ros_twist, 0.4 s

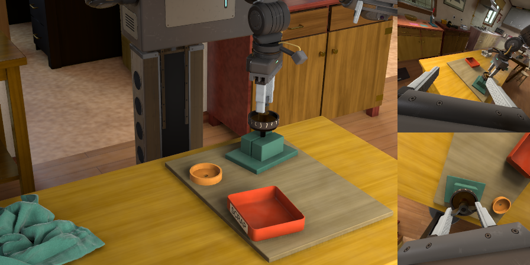R 515 -14 160, 0 0 -100, 67 -74 0, 53. L 490 331 304, 66 -69 -30, -69 -71 11, 110. Base. Camera 1750 -778 812, -80 38 -45, 43 90 0

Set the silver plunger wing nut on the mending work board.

right_twist: {linear: {x: 0.013, y: 0.000, z: 0.040}, angular: {x: 0.00, y: 0.00, z: -0.04}}
right_gripper: {position: 0.043}
left_twist: {linear: {x: 0.000, y: 0.000, z: 0.000}, angular: {x: 0.00, y: 0.00, z: 0.00}}
left_gripper: {position: 0.110}
cmd_vel: {linear: {x: 0.000, y: 0.000}, angular: {z: 0.000}}
